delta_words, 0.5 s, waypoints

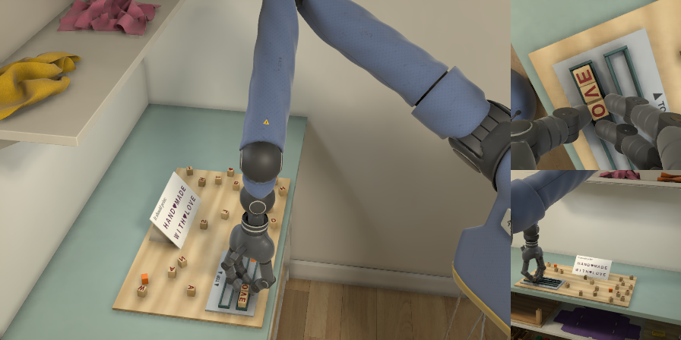R -9 1073 1077, -8 100 1, -82 -7 57, 6, tips 0 -15 176, 15 17 178, -15 10 176. Base. Camera 1920, 0 57 82, 100 -1 0

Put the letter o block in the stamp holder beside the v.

R right 0 open 5t500497500i500503500m500503500 B500500500
